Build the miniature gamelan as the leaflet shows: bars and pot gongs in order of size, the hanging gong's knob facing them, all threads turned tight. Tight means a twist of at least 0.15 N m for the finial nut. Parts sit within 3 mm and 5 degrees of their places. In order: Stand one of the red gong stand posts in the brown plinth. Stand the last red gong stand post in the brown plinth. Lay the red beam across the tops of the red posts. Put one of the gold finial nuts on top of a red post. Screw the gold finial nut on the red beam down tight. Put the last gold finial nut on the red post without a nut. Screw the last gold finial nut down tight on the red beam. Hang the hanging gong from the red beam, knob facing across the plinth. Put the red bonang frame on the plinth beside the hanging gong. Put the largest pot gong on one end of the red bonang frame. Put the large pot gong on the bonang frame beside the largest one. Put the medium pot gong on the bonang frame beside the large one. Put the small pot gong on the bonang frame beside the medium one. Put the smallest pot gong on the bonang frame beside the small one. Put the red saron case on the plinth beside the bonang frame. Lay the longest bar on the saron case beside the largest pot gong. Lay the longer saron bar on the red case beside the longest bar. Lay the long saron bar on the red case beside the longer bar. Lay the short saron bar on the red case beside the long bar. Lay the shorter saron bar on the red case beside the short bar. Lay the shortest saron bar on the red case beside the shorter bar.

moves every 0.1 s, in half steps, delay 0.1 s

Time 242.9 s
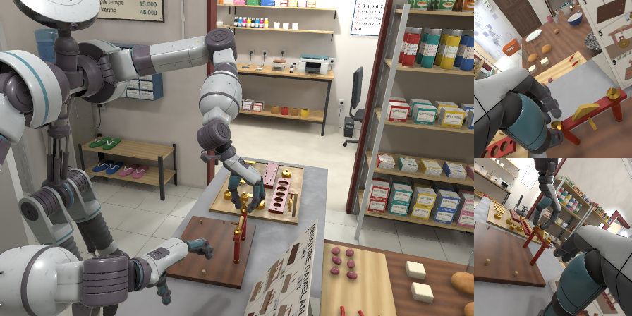C524 R476656415532588535559452565119t521486652i530630654m506630654e339637397 L514649491499600498401499511019t521462653i534423655m509422655e490538597

L499502497504392500500e499530395
L499502497504392501500
L499500497504392501500e495542412
L499502497506390502500e491534417
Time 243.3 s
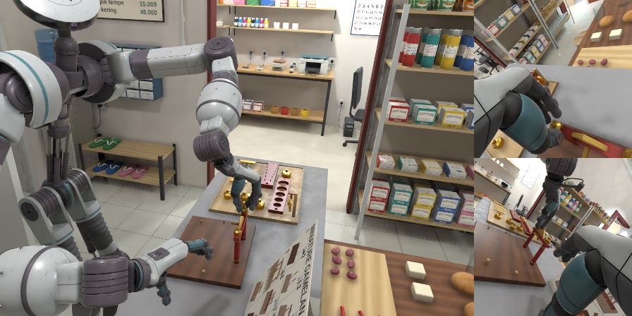C524 R476656415532588535559452565119t521486652i530630654m506630654e339637397 L515649491500600497423498436019t521462653i534423655m509422655e490545578

L501502498506392502500e489532427
L499500497504424501500
L499500497501468503500
hold
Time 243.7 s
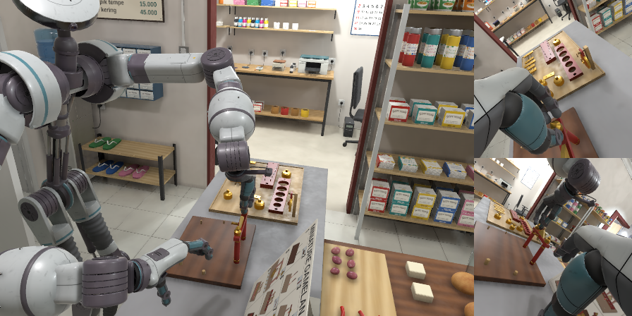C524 R476656415532588535559452565119t521486652i530630654m506630654e339637397 L515649490500600499486499401019t521462653i534423655m509422655e489552565

hold
hold
hold
Lt500497500i500504500m500503500
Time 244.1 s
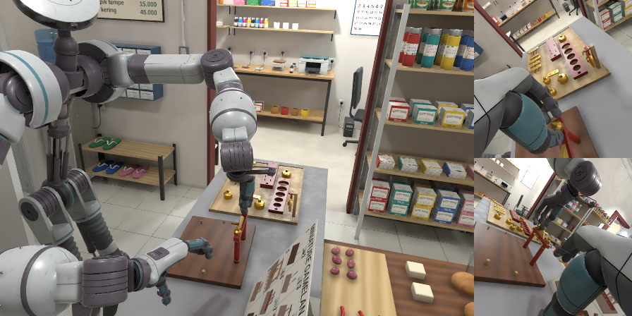C524 R476656415532588535559452565119t521486652i530630654m506630654e339637397 L514649490499600499488499401019t521462653i534423655m509422655e489553564

Lt500495500i500506500m500505500
Lt500495500i500507500m500505500
Lt500495500m500505500
Lt500500499m500501500
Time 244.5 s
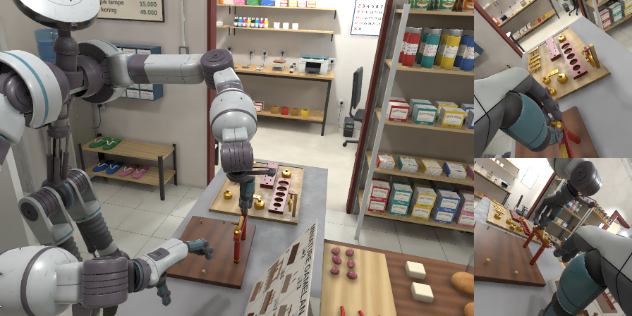C524 R476656415532588535559452565119t521486652i530630654m506630654e339637397 L515649490499600499488499401009t522457653i534429655m509427655e489553564

Lt500496499i499503499m500502499
Lt500495498i499503498m500503498
Lt500497499i499502499m500502498
L500502500500504500500t500497499m500503498
L500510500500518500500t501495498i499502499m500504498
